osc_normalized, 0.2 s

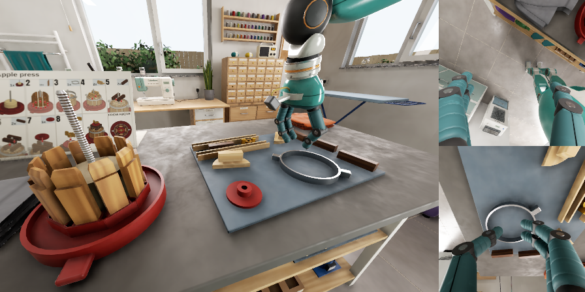R 292 -431 929, -7 -26 -96, 95 -31 1, 30, tips 0 -24 146, 12 23 147, -12 23 147. L 275 392 1180, 0 0 -100, 0 -100 0, 126, tips 0 75 145, 12 -74 147, -12 -74 147. Base. Head -42 26. Camera 176 -62 1071, 67 -61 -44, -67 -74 0

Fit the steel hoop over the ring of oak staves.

[-0.080, -0.218, -0.112, -0.020, 0.019, 0.010, 0.53, 0.000, 0.000, 0.000, 0.000, 0.000, 0.000, 0.000, 0.000, 0.000, 0.000, 0.000, 0.000, 0.000, 0.000, 0.000, -1.00, 0.000, 0.000, 0.000, 0.000, 0.000, 0.000, 0.000, 0.000, 0.000, 0.000, 0.000, 0.000, 0.000, 0.000]
